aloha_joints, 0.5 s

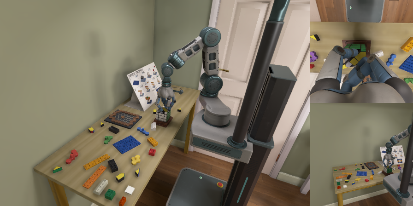R joints 61 -88 4 134 0 44 -19, 377 -25 119, -3 -1 -100, 70 72 -3, 34, tips 0 -26 157, -23 0 97, 0 27 157, 14 0 131. Torso joints 577. Base. Camera 29 945 701, 35 -81 -47, -91 -42 4
[1.063, -1.536, 0.073, 2.331, 0.002, 0.769, -0.327, 0.21, 0.000, -0.026, 0.157, -0.023, 0.000, 0.097, 0.000, 0.027, 0.157, 0.014, 0.000, 0.131, 0.577, 0.000, 0.000, 0.000]

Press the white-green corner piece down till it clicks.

[0.950, -1.473, 0.184, 2.201, 0.047, 0.893, -0.311, 0.21, 0.000, -0.027, 0.158, -0.023, 0.000, 0.098, 0.000, 0.027, 0.157, 0.017, 0.000, 0.129, 0.577, 0.000, 0.000, 0.000]
